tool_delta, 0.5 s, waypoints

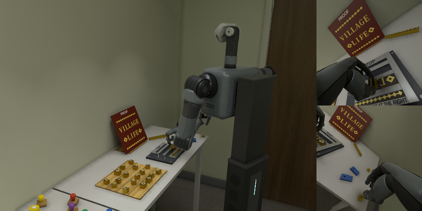R 357 687 2013, -1 100 2, -90 -2 44, 16, tips 17 31 124, 25 63 125, 6 63 125, -13 41 67. L 110 747 1751, 6 100 -3, 98 -7 -19, 10, tips 17 -28 123, 25 -64 124, 6 -45 63, -13 -42 57. Base. Camera 1613, 1 27 96, 100 -2 0

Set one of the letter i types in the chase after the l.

R500500500t500500500i500500500m500500500r500500499 L500498507499501502490t502490498i499508498m500500500r500501501 B500500500
